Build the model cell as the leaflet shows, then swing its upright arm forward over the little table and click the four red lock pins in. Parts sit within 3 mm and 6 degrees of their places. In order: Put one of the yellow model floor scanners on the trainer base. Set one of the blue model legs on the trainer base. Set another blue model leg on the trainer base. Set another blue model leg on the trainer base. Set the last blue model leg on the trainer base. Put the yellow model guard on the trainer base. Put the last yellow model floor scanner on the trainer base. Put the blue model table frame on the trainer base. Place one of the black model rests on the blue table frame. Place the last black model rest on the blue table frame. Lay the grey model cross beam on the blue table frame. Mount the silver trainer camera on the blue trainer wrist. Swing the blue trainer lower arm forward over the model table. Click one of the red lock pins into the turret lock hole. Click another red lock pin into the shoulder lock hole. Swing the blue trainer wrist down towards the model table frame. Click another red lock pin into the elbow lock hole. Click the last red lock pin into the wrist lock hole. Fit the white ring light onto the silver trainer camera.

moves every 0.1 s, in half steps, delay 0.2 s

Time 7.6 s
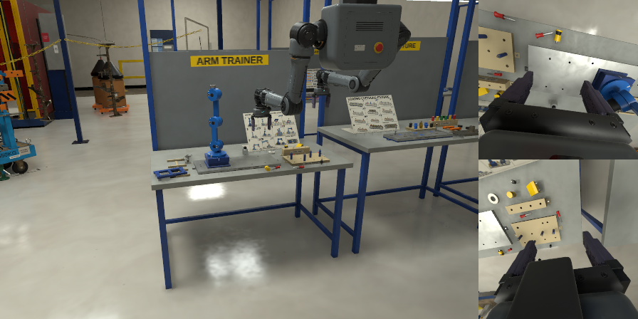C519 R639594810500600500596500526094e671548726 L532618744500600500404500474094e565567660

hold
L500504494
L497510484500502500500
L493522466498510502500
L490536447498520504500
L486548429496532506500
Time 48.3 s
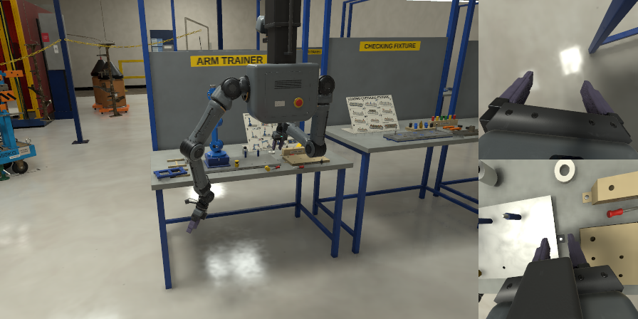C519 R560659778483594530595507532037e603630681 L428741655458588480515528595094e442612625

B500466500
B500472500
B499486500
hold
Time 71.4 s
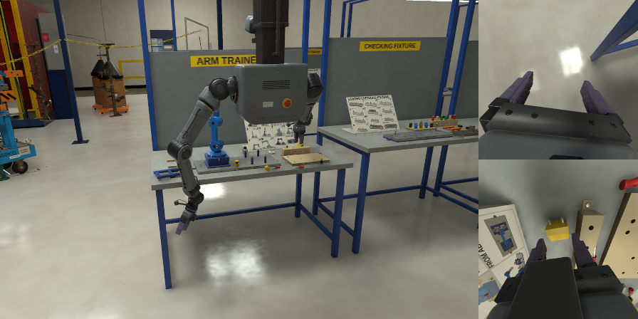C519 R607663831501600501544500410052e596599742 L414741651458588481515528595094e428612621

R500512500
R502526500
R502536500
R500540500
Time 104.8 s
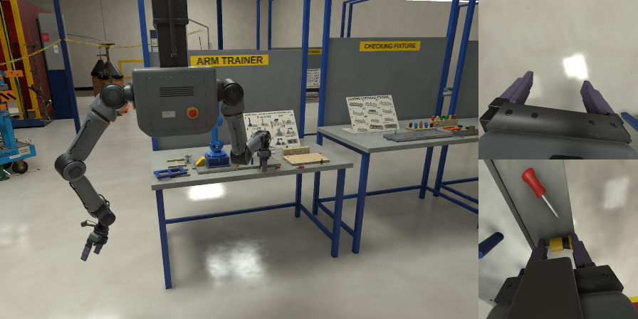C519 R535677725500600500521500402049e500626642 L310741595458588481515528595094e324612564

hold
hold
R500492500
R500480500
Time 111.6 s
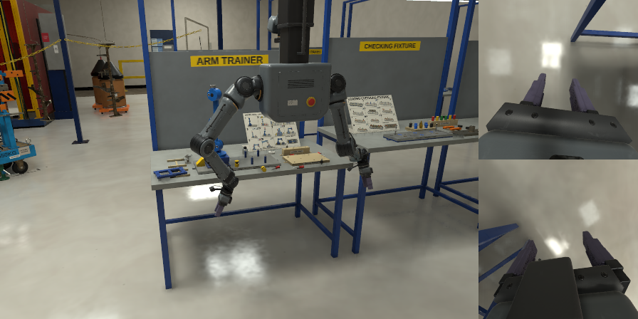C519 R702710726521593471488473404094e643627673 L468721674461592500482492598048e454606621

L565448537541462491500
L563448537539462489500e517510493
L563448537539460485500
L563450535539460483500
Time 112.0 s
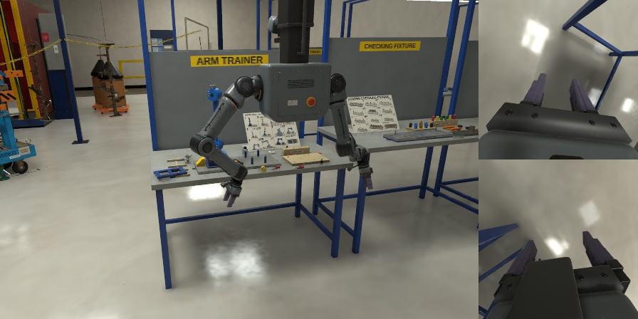C519 R702710726521593471488473404094e643626673 L482709682465592518453467582048e456607620

L561450535539462483500
L561448537539462481500
L563448537536462477500
L565448537536464475500
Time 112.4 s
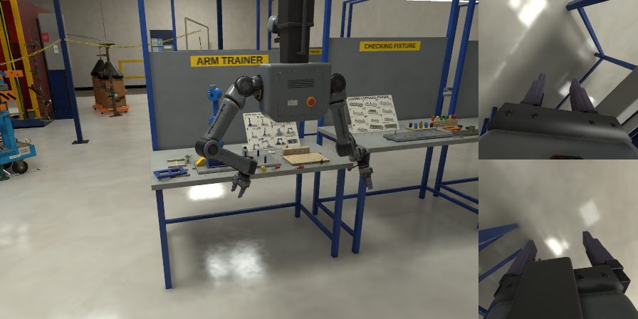C519 R702710726521593471488473404094e643626673 L496697690470589534427456552048e463610617

L565446539536464473500
L567446539534464471500
L569444541532466469500e546518494
L572442544532468469500e548520498
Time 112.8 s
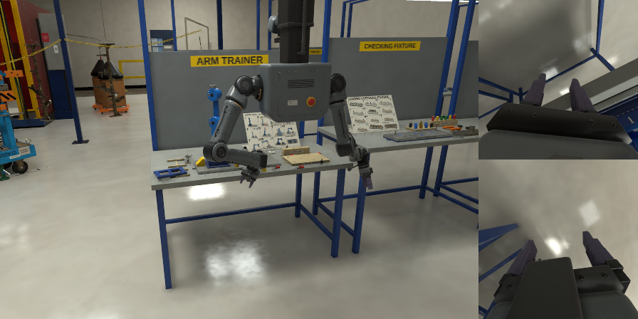C519 R702710726521593471488473404094e643626673 L508687697476584548410462522048e471612614

L574442548531470467500e558520497
L576444550528472468500e577514486
L570452553524478472500e578514494
L560466553518484476500
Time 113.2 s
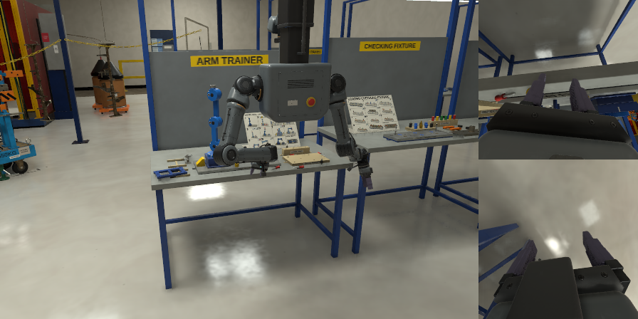C519 R702710726521593471488473404094e643627673 L526673709482575563402486489048e487617612

L538486545511490485500
L519500533506496494500
L507504515
hold
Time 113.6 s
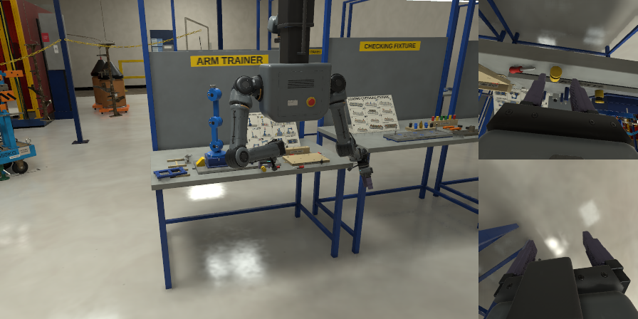C519 R702710726521593471488473404094e643627673 L535668718485571569402499480048e496620614

hold
hold
L498506506500498500500
L497512512
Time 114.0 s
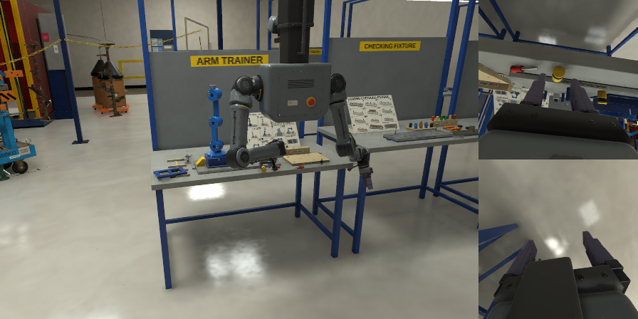C519 R702710726521593471488473404094e643627673 L536669719486571569402500480048e497621615

L496520520
L494524525500498500500
L494522523
L497516516
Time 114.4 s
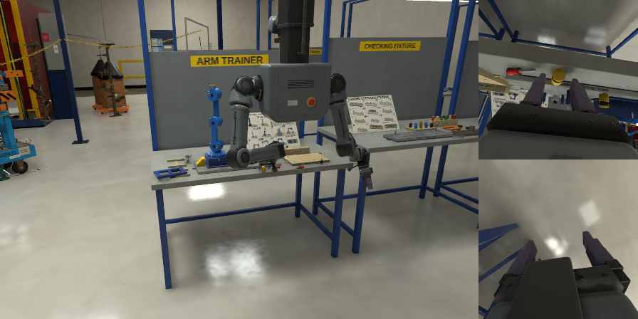C519 R702710726521593471488473404094e643627673 L535673723484571569402500478048e498622619

L499508508
hold
hold
L500500500500500500460
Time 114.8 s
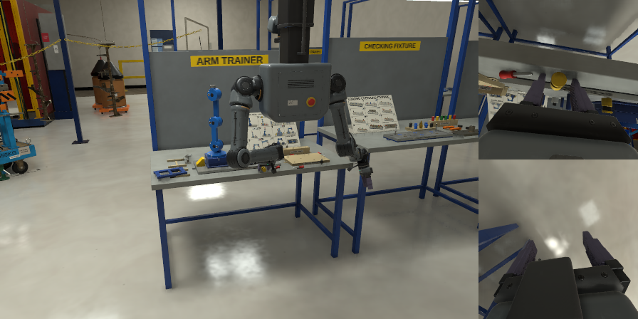C519 R702710726521593471488473404094e643627673 L534675725484571569402500478048e498623620

L500500500500500500460
L500500500500500500460
L500500500500500500460
L500500500500500500470
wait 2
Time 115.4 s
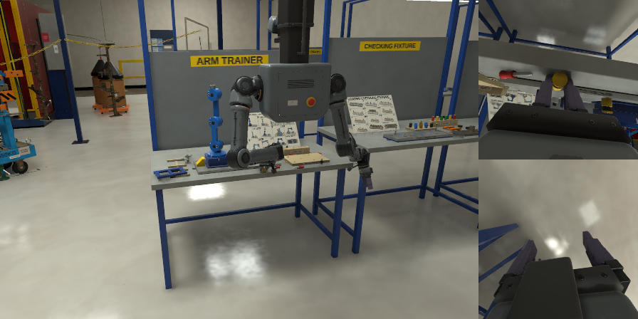C519 R702710726521593471488473404094e643627673 L534675725484571569402500478025e498623620

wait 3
L500488500
L504472500500502500500
L514452499500510502500
L526436500500520506500
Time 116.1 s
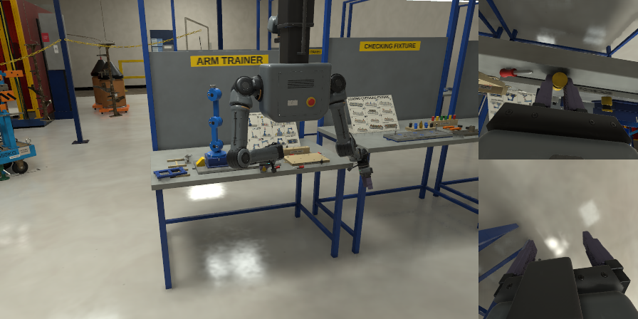C519 R702710726521593471488473404094e643627673 L535672725485571569402500479025e498623620

L539428509501534514500
L546430518502546520500e494508521
L531440532502552522500e477512536
L507452544500552524500
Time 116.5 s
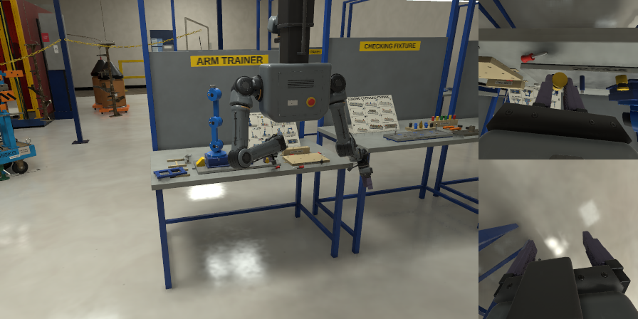C519 R702710726521593471488473404094e643626673 L543657727496570572401490503024e499624621

L488466549500550526500
L476478548500548528500
L467488545498548530500
L461494543499546532500
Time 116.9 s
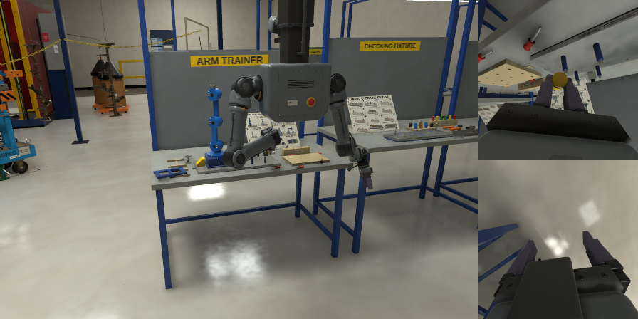C519 R702710726521593471488473404094e643627673 L541649737509570571413471540024e488626632

L459498541499544534500
L459502537497544534500
L459504533495542537500
L458508529495540539500
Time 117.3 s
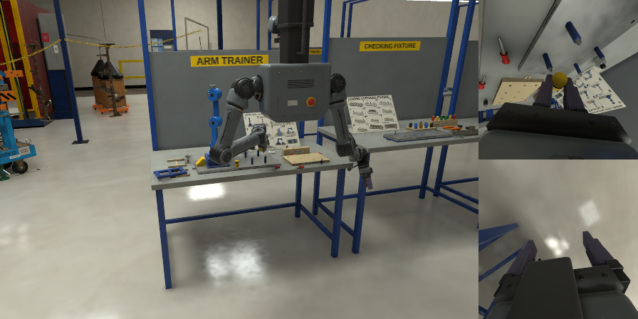C519 R702710726521593471488473404094e643627673 L532649746513575565441453566025e474623639

L456508532495538541500
L454510532495538541500
L452508532493536543500
L452510532493534543500
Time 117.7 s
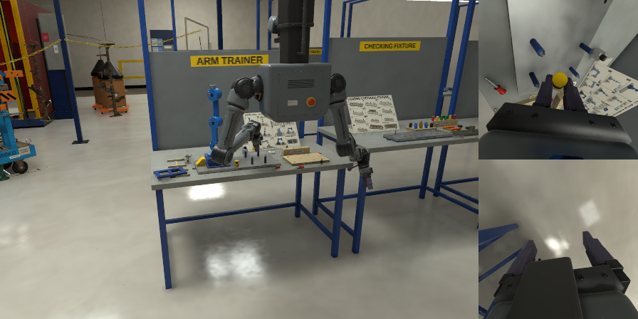C519 R702710726521593471488473404094e643627673 L522650753508580559480443580025e478625642

L451510534494532545500
L448510532492532547500
L444512533492530549500
L446514532492528547500
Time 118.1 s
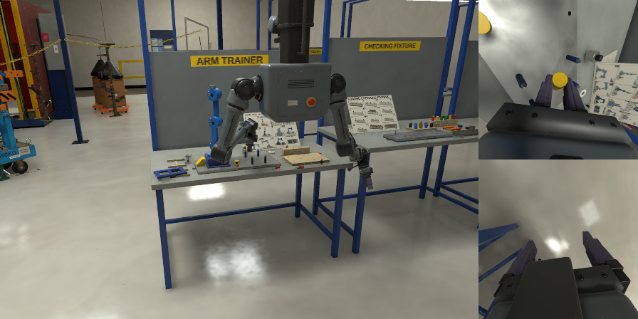C519 R702710726521593471488473404094e643627673 L511653760493584554520448583025e472624653

L443514535490526549500
L441514535490524549500
L437518537490522549500
L435524537488520549500
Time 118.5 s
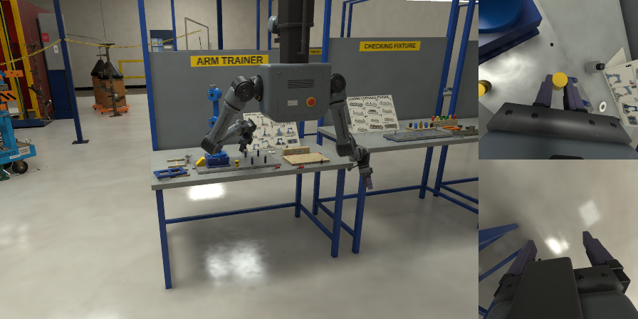C519 R702710726521593471488473404094e643627673 L499656767472581551553468579025e458615669

L435530535488518545500
L440532533491514537500
L456530522494508525500
L475522512497504512500
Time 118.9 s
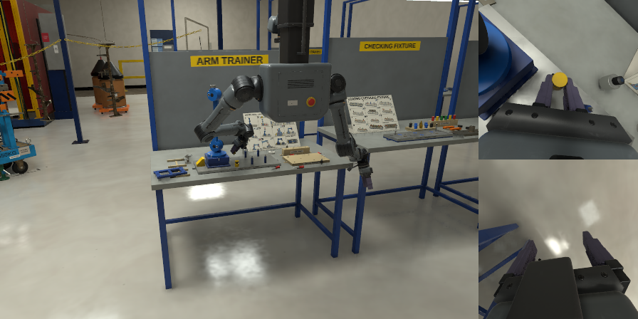C519 R702710726521593471488473404094e643627673 L484662775453573550569495572025e450602685

L492514505
hold
hold
hold
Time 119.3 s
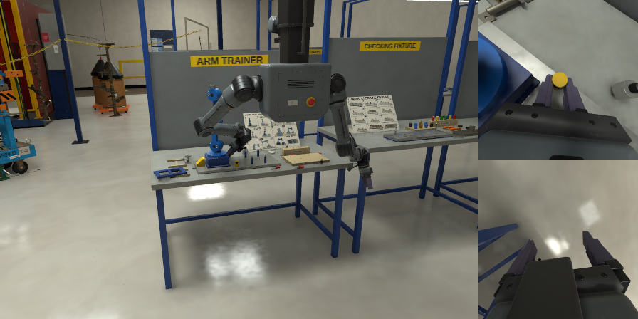C519 R702710726521593471488473404094e643627673 L481665777450571550571500571025e449599689

hold
hold
L502500500
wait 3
L502502502
L502506504500500502500
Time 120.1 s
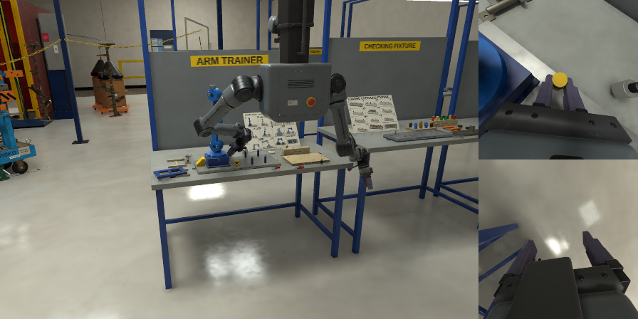C519 R702710726521593471488473404094e643627673 L481665777450571550570500571025e449599689

L502510502
L500512500
L500516500
L500520500498500500500
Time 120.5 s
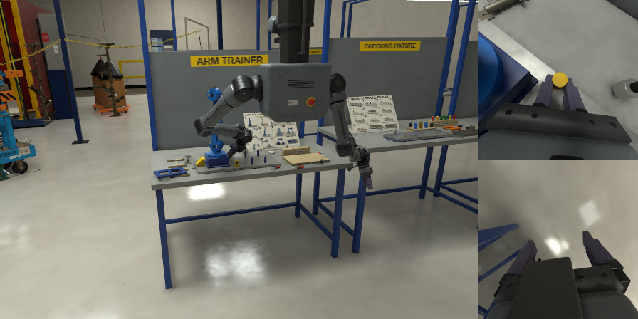C519 R702710726521593471488473404094e643627673 L481667777449570550570501571025e450599690

L502520496
L503518490498502500500
L505522486496502498500
L505526482494502498500
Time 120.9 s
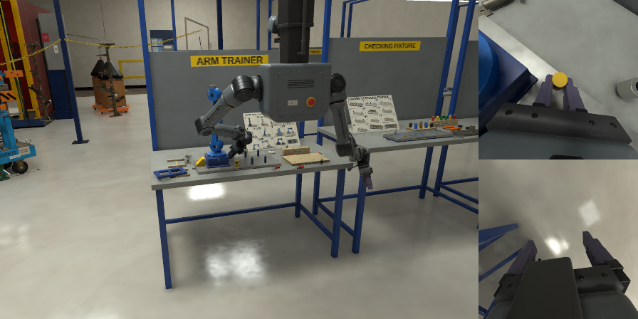C519 R702710726521593471488473404094e643626673 L481669777449570550570501571025e450598691

L505526482
hold
hold
L503520488
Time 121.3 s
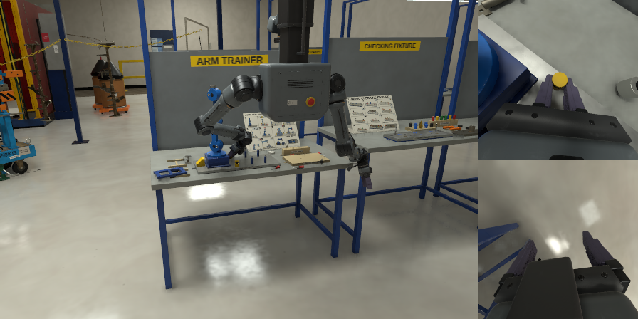C519 R702710727521593471488473404094e643627673 L481670777449570550571500571025e450598691

L501512492496500500500
L500504498498500500500
L498498502500500500500
L496498504
hold
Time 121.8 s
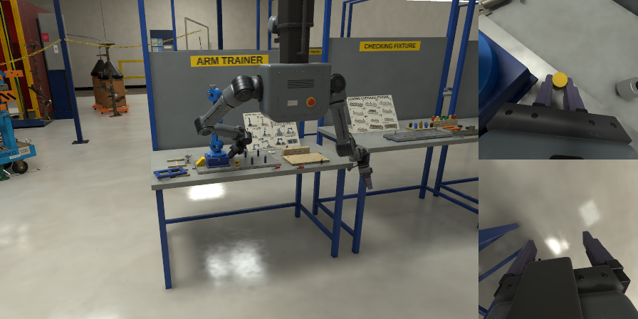C519 R702710726521593471488473404094e643627673 L481670777449570550571500571025e450598691

hold
L498500502
L498502500500500500517
hold
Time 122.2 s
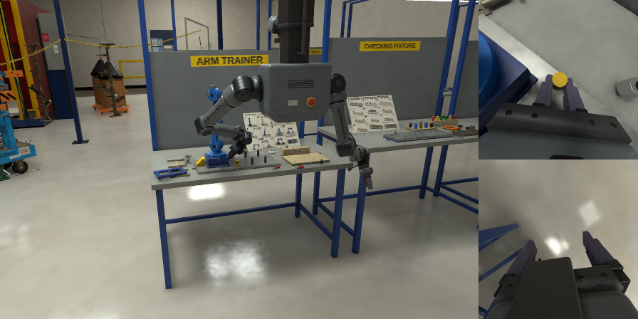C519 R702710726521593471488473404094e643627673 L481670777449570550571500571025e450598691

hold
hold
hold
hold
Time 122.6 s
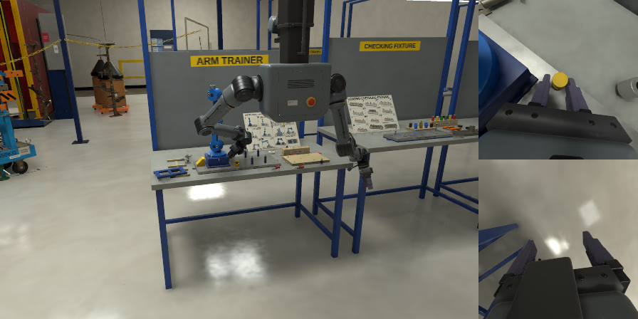C519 R702710726521593471488473404094e643627673 L481670777449570550571500571041e450598691

L502498498
L507492493
L513482487500500500494
L524464472500498498500
L533450457502494496500
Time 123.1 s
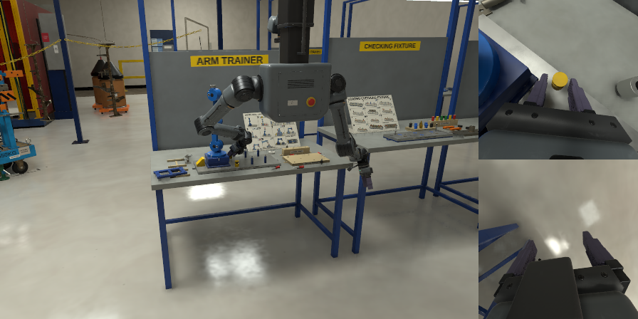C519 R702710726521593471488473404094e643627673 L482668776449570550571500571042e450599690

L529442439505484488500
L518438424511472481500
L499444414512464475500e491526416
L485450411514460473500e485514411
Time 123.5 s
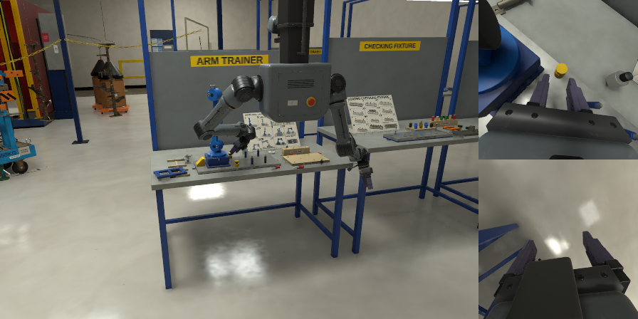C519 R702710726521593471488473404094e643627673 L488657766450572548564493576036e450606677

L471462410514456471500e481504409
L461470415514452471500e479494411
L454480421514452473500e479486411
L448488426514452475500e481480411
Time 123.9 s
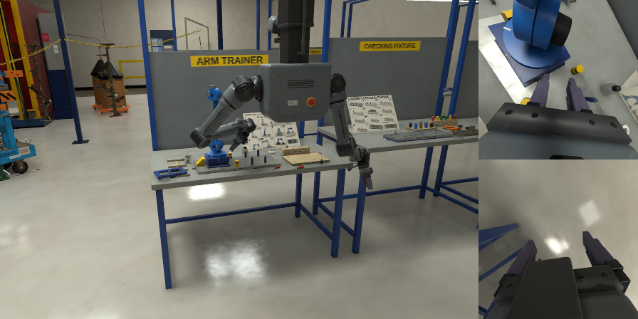C519 R702710726521593471488473404094e643627673 L486648749452577542539476589036e448608662

L444494430514452477500
L441498437514450477500
L435504443512450477500
L434510447510450477500
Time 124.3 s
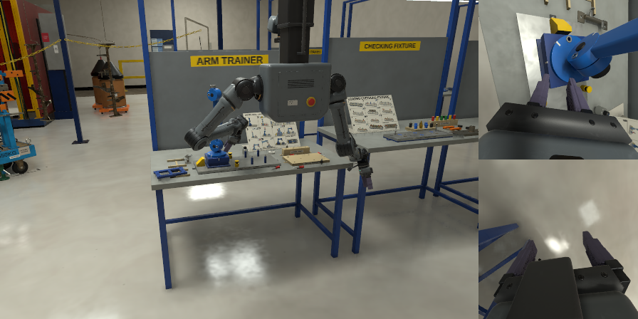C519 R702710726521593471488473404094e643626673 L473645731455583533494461592036e444603638

L430516449510450479500
L424520456511448483500
L417526461511448483500
L413532467511448485500
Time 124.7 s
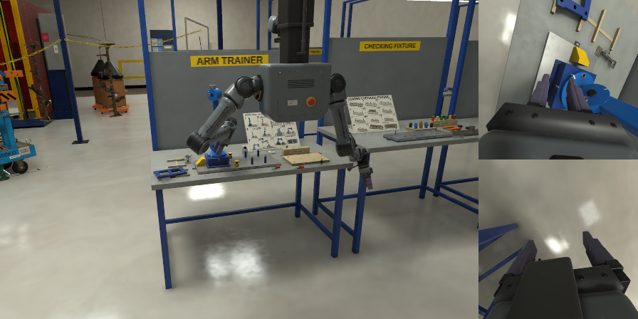C519 R702710726521593471488473404094e643626673 L458647719460588524454458578036e456607620

L414542473509448487500
L408546483507452487500
L415548493505462490500
L430546502504470494500
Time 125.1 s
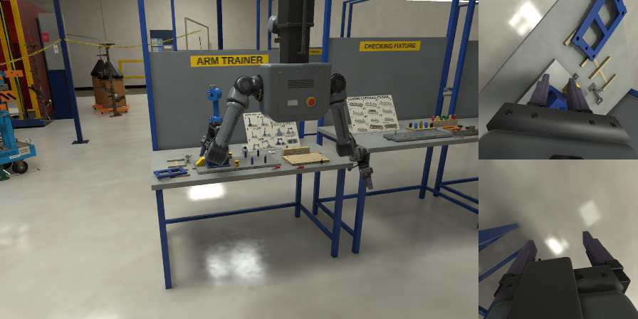C519 R703710726521593471488473404094e643626673 L442653712462591516426460554036e475617618

L452534506502482498500
L471522508502492500500
L489512507
L498504504500500500500
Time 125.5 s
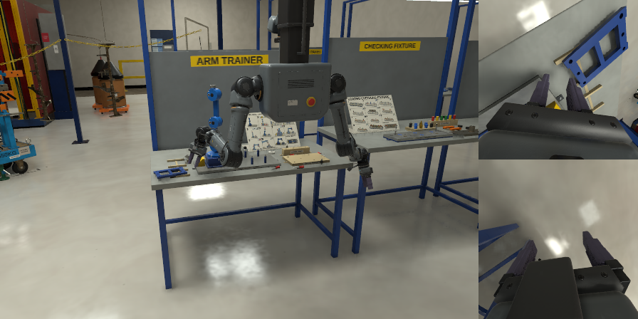C519 R702710726521593471488473404094e643626673 L426663711465593511413463534036e490626633

hold
hold
hold
R500490500e500490500 L500490500e498490502
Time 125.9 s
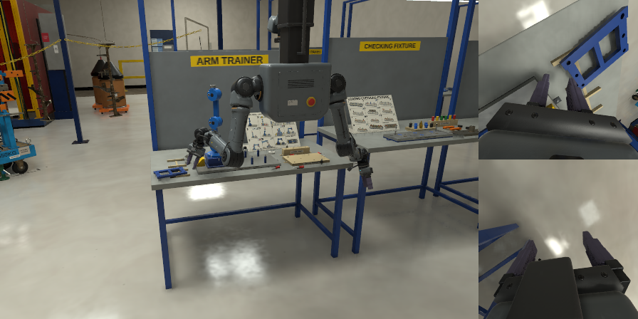C519 R702710726521593471488473404094e643626673 L425664711465593511413463533036e490626633

R500474500e500474500 L500474500e498474502
R500460500e500462500 L500460502e498460500
R500450500e500458498 L500450502e492456497
R500450500e502458496 L500450500e492456497
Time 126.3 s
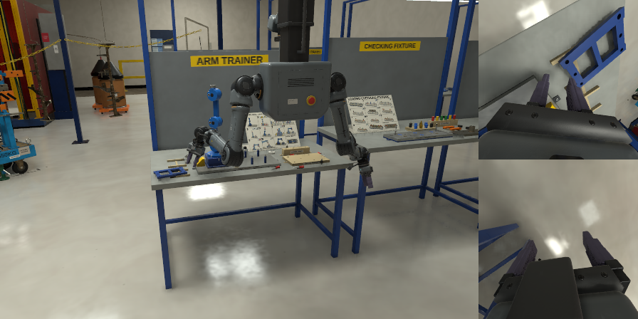C519 R702706726521593471488473404094e643622673 L425660711465593511413463533036e489621633

R498456500e502458498 L500456498e496458498
R500460500e500458500 L500460500e500460500
R502464500e500460502 L500464500e504462502
R500476500e498464506 L500476500e512466505
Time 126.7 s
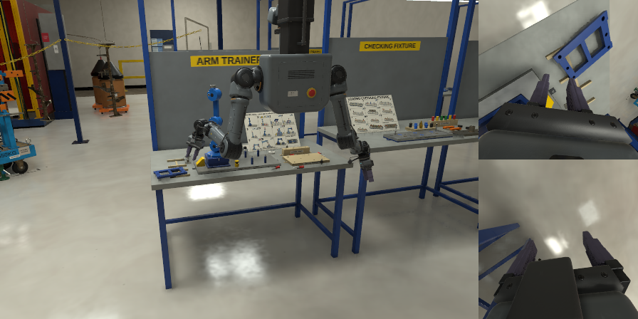C519 R702697726521593471488473404094e643615672 L425650711465593511413463533036e488614633

hold
hold
hold
hold
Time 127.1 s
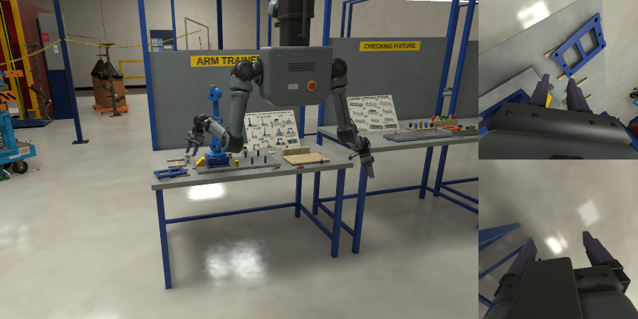C519 R702692726521593471488473404094e643608673 L425645712465593511413463533036e490608634

hold
L490502501
L478506500502496498500
L460514497503486492500
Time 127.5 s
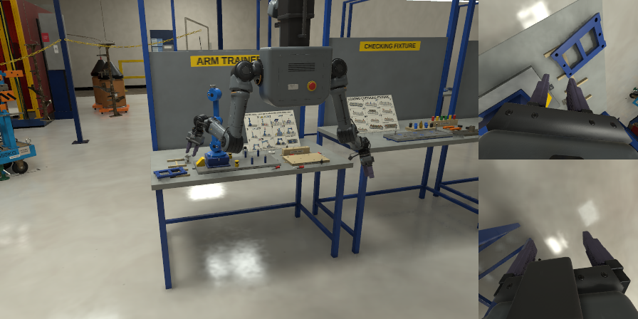C519 R702691726521593471488473404094e643608673 L424645711465593511413463533036e490608634

L446520496505474486500
L440522497504464480500
L440522497504456478500
L441522495504452478500
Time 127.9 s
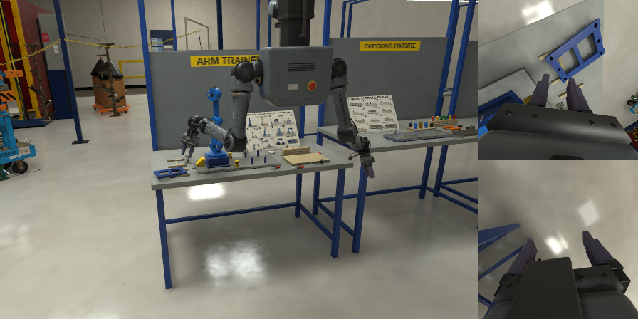C519 R702691726521593471488473404094e643608673 L415649711471595509407470519036e491610648

L447524494502452476500
L448528496500454476500
L446532496498454478500
L452538496497458482500
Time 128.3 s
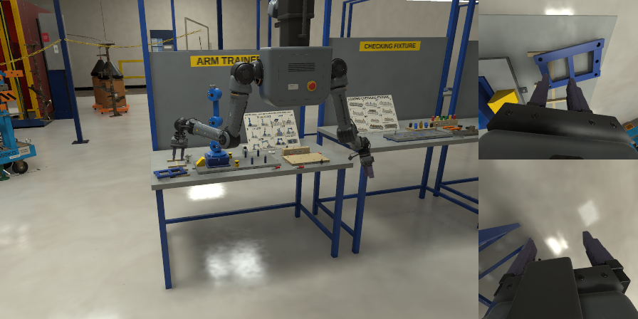C519 R702691726521593471488473404094e643608673 L403655710487599504402488484036e480607663

L461544495497466486500
L478540498497482492500
L492528499498494498500
L500514500
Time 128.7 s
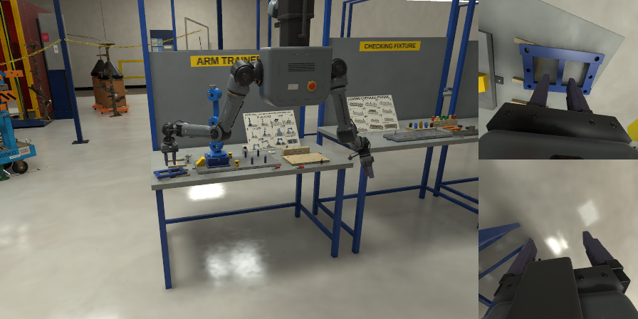C519 R702691726521593471488473404094e643608673 L393663709500600500410500457036e471602674

L500504500
hold
hold
hold
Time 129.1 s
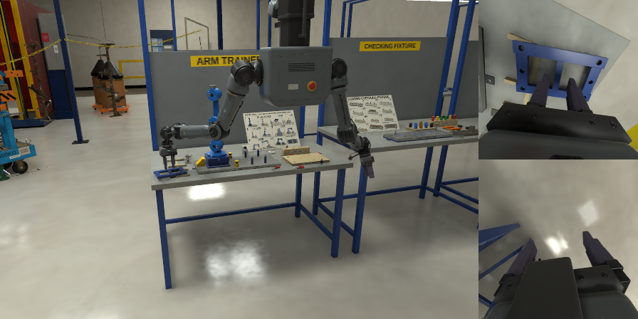C519 R702691726521593471488473404094e643608673 L392666709500600499410500456036e471601675

hold
L502508500
L504516500
L504528500500498500500
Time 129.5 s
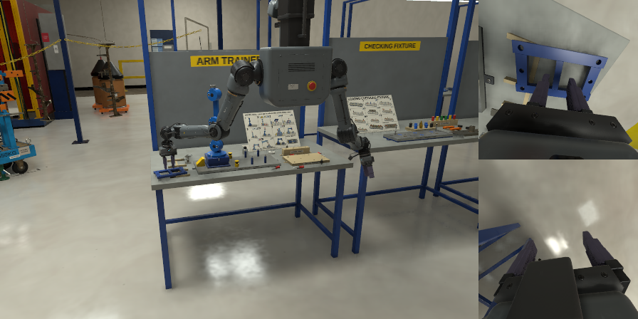C519 R702691726521593471488473404094e643608673 L392667709500600499410500456036e471601675

L502534502
L500528502e501494518
L500520500e499494514
L500510500
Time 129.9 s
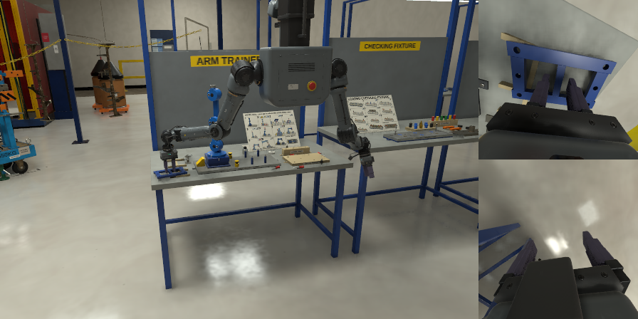C519 R702691726521593471488473404094e643608673 L393673709500600499410500455036e472601678

hold
hold
L500500500500500500464
hold
hold
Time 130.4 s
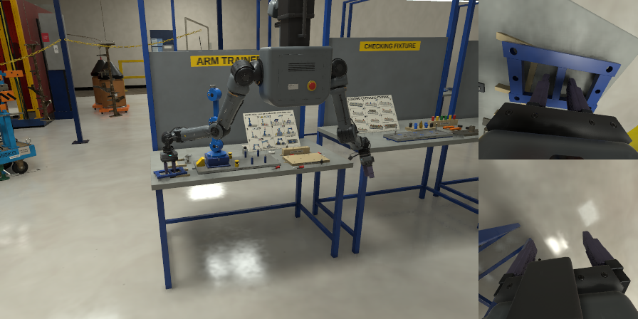C519 R702691726521593471488473404094e643608673 L393674709500600499410500455036e472600679

hold
hold
hold
hold
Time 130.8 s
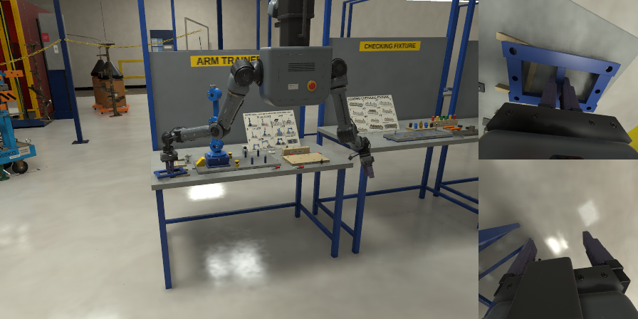C519 R702691726521593471488473404094e643608673 L393674709500600499410500455013e472600679

hold
hold
hold
L498500498
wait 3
L500488500
